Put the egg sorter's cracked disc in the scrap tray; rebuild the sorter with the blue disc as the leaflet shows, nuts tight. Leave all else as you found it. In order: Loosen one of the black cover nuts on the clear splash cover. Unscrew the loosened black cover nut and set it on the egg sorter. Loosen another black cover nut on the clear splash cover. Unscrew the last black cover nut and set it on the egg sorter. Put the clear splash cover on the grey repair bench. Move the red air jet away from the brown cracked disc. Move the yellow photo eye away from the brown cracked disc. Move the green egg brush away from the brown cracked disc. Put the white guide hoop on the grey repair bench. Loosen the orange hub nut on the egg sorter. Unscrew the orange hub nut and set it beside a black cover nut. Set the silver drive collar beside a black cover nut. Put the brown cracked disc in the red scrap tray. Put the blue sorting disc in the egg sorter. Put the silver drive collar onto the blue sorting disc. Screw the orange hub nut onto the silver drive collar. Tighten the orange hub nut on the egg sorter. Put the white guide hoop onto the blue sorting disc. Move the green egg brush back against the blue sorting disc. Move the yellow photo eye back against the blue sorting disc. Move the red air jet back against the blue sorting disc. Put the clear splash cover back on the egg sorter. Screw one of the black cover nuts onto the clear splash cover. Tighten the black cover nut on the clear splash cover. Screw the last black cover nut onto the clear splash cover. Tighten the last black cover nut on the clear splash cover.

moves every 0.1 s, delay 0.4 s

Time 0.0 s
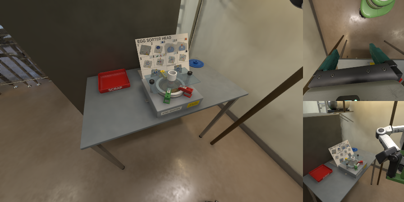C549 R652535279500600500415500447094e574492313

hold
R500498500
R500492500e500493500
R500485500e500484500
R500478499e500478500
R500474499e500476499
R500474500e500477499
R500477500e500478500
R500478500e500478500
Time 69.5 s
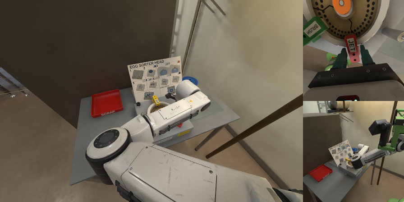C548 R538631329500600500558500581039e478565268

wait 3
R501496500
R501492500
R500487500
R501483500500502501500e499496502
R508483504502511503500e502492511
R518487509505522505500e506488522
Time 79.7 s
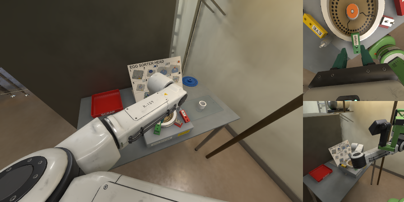C548 R509619320499600499597501476042e465544249

R500505500501500500460
R500502500500500500460
R500499500
R500499500500500500467
hold
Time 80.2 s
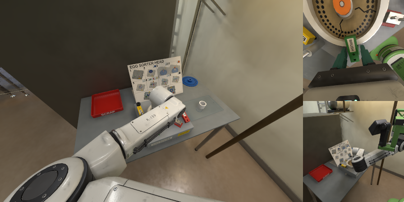C548 R510630319500600500596500473042e467551247

hold
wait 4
R500496500
R500492500
R500486500
R499483499500498500500
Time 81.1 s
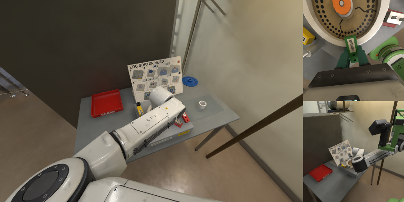C548 R510631319500600500596500473027e467552247

R491483497503490499500
R480487496507478499500
R469501493511466500500e502522453
R464515493514460501500
R472525494511469501500
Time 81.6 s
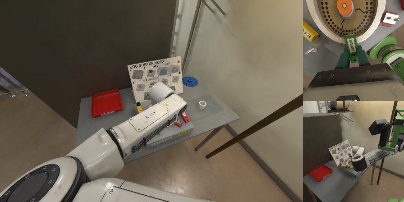C548 R510625319500600501597500476027e466549247

R484526496506483502500
R494522498502493501500
R498516499501498501515
R500508500
R501503500500500500500
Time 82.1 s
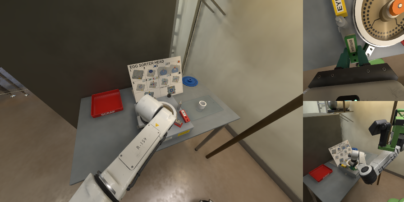C548 R495630316495598518596499530027e468560226

hold
hold
hold
hold
hold
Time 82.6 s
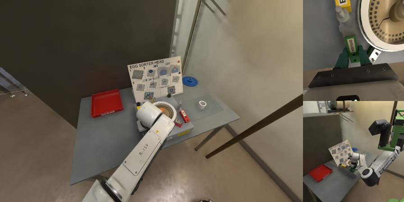C548 R494635316493598519594500533037e470565224

R500494500
R500488500
R500479500
R500470502499501500489
R501461510498505500500
R503457520497511499500
R503463533495519499500
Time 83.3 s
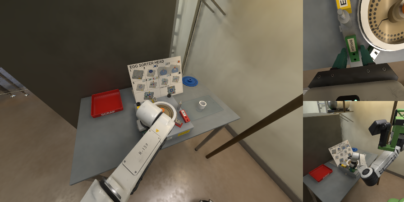C548 R494633316493598519594500533042e470564224

R504473543493525499500
R505487551492528499500
R505500552492528500500
R504518546492526500500
R503532538494522501500
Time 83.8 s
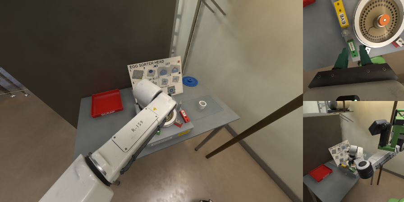C548 R495615324496599516598501518031e465550235

R502540524497514501500
R501539512499507501500
R499532503
R499522501
R500513499
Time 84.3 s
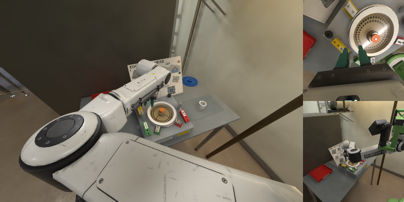C548 R497618348501600501596499471031e471544267

R500507499500500501469
R500504499
hold
hold
hold
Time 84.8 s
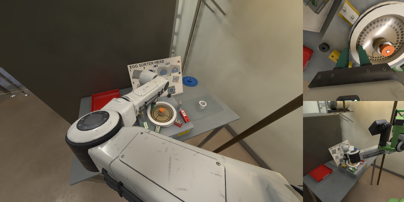C548 R498632352500600500594500465031e475551271

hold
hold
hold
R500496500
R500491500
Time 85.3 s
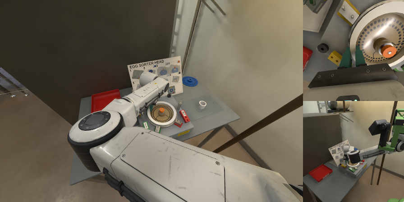C548 R498634351500600500594500465016e475552272

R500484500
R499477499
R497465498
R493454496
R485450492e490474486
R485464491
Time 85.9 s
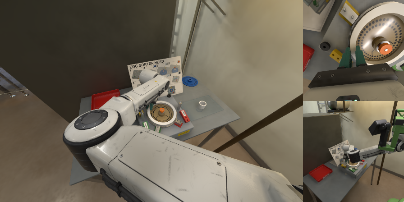C548 R498629351500600500594500465017e474550271

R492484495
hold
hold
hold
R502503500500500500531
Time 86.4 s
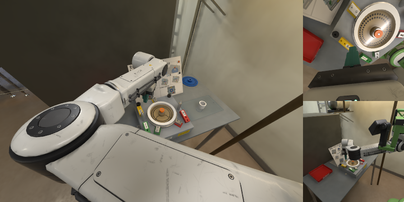C548 R492609348500600500594500465000e470539266

R504509502
R507523504
R509536505
R511542505
R510541505
R506532503
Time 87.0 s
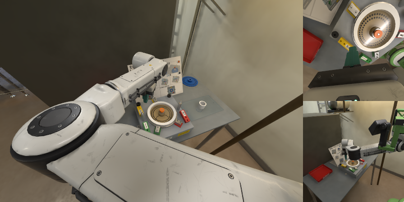C548 R493611349500600500594500465000e470539267

R502521501
R500512500
R500508500
R500504499
hold
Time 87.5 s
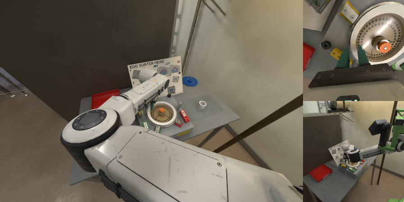C548 R497630351500600499594500465031e474550271

hold
R500499500500500500469
hold
hold
hold
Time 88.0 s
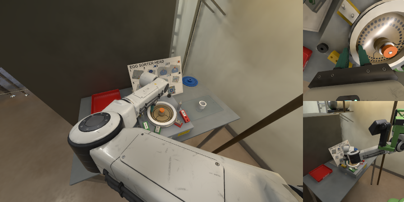C548 R497634351500600500594500465031e475552271

hold
hold
hold
hold
R500495500
R500489500
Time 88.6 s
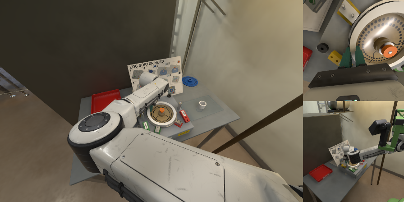C548 R497634351500600500594500465016e475552271

R500486500
R500487500
R500491500
hold
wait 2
R501493500500500499500
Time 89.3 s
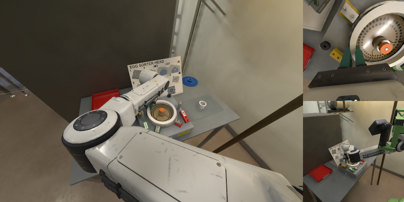C548 R497630351499600500594500465016e474550271

R500485499
R497473498
R493463496
R486456492
R478454487e490477483
R469458483e489480475
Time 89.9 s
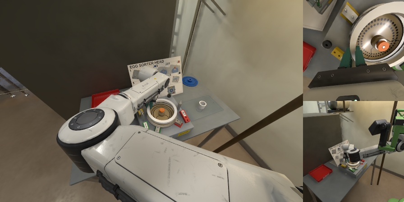C548 R497626351500600500594500465015e473548270

R463465480e490496471
R458474476e492511469
R455483474e494515470
R452493473
R452503473
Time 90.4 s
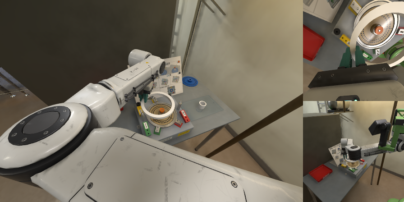C548 R488605346500600500594500465015e468536262

R453513474
R456521475
R461530478
R465536480
R470542483
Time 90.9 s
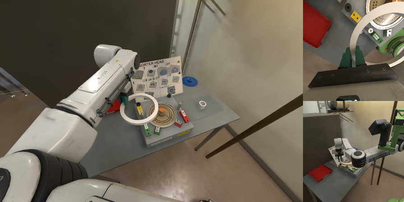C548 R464598333500600500594500465016e465540247

R475546485
R480550489
R485552491e508529503
R490553494
R494552496
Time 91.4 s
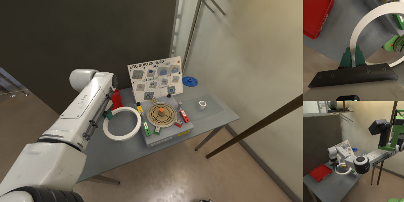C548 R443614322501600500594499465016e465547239

R497544498
R499534500
R501524501
R501516500500500500515
R501508499
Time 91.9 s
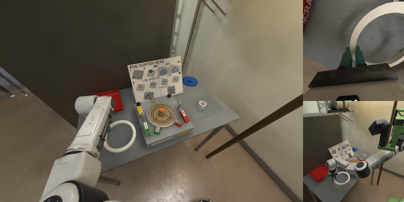C548 R436642317501600500594499465016e469561241

hold
hold
hold
hold
hold
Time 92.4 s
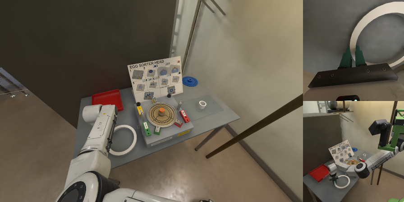C548 R435654317500600500594500465015e472567244

hold
R500488500
R500476501500501501509
R503462502501502501500
R509455503500505500500
R517451506500510499500
R526454509500515499500e493480492
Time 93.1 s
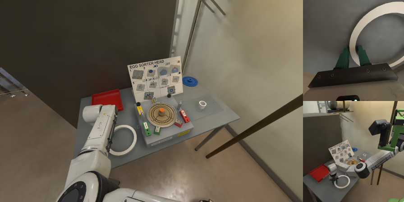C548 R436653317501600500594499465030e471566244

R533460511500519500500
R538465512500522500500
R543471514500524499500
R545475515499526499500
R547480516499527500500
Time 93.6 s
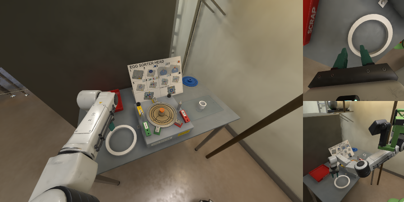C548 R442630319500600500588500452039e467555238

R549483517500528500500
R550487517500529499500
R550489517500529499500e502495521
R551493517500529500500e504498525
R551496517500529500500e505498527
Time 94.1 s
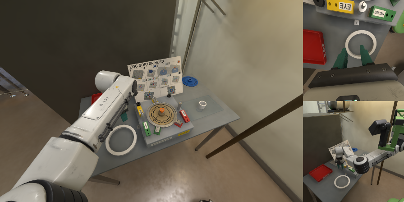C548 R464615327499600500559500419039e465547241

R551500517500529500500e507500530
R550504517500529499500
R549511516500528499500
R546517515500526500500
R534522511500519500500
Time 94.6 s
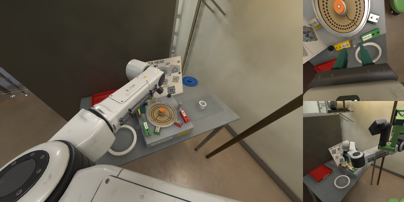C548 R491611335500600500509500400039e467544253

R520525507500514500500
R509521503501521500500
R503515501501530500500
R500511500500528500500
R500510500500520500500e501502501
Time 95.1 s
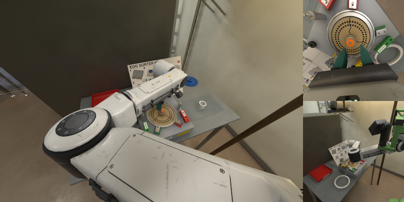C548 R515617343500600500463500407039e472546269

R500508500500511500500e501506499
R500506500500504500460e501505499
R500503500500501500500
hold
hold
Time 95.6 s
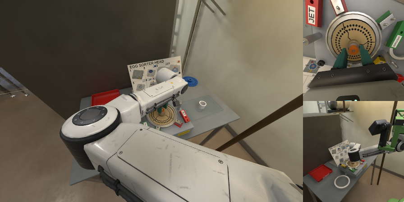C548 R517626344500600500428500430039e474548272

hold
hold
hold
hold
R500500500500475500500
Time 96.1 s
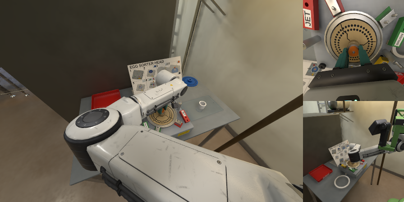C548 R517628344500600500425500433028e474550272

R500499500500450500500
R500499500500439500500
R500499500500438500500e504522494
R500499500500438500500
R500499500500438500500
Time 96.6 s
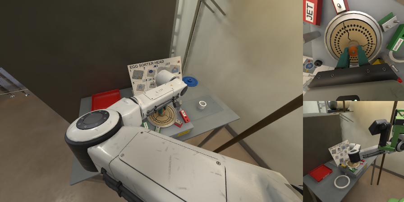C548 R517628344500600500442500418026e474551271

R500499500500438500500e506521494
R500499500500438500500
R500499500500438500500
R500499500500439499500e511526495
R500499500500439500500
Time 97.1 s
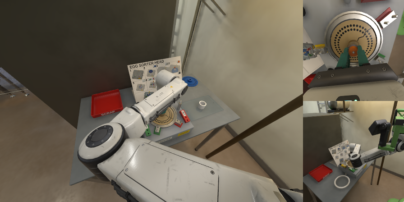C548 R517628344500600500549500413026e476561268

R500499500500438500500
R500499500500438499500
R500499500500439500500e516526497
R500499500500439500500
R500499500500438499500
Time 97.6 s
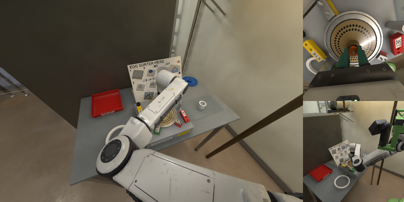C548 R517628344500600500600500506026e481573266

R500499500500438500500
R500499500500443500513
R500500500500463500500
hold
hold
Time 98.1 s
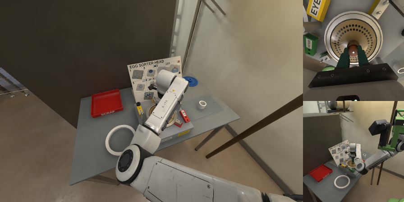C548 R517627344500600500537500593026e490586264

hold
hold
hold
hold
hold
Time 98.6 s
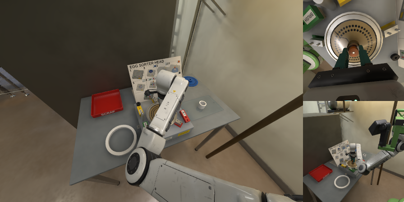C548 R517627344500600500494500600038e495592264

R501499500500522500500e484482500
R501499500500545500500
R499499499500556500500
R500500500500558499500
R499499500500559499500
R500499499501559500500
R500499499501559500500
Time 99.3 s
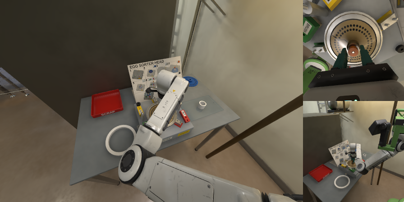C548 R517627344499600500525500597039e490586265

R500500500500558500500
R500500500500558500500e491480504
R500499500500559500500
R500499500500559499500
R500499500500559499500
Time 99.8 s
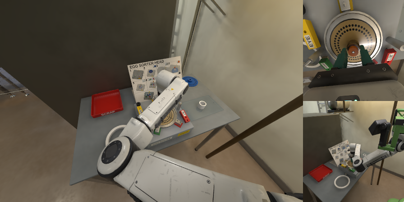C548 R517628344500600500597500524039e481573266

R500499500500559500500
R501499500500559500500e496482506
R501500500500558500500
R500500500500558500500
R500499500501559500500
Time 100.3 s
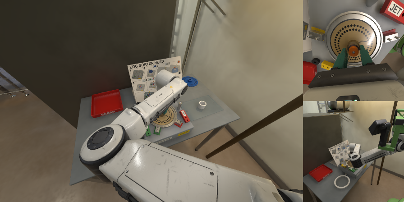C548 R517628344500600500568500426039e476561268

R500499500500559499500e498485504
R500500500500559500500
R500500500500558500500
R500499499500558500500
R500499500500556500460
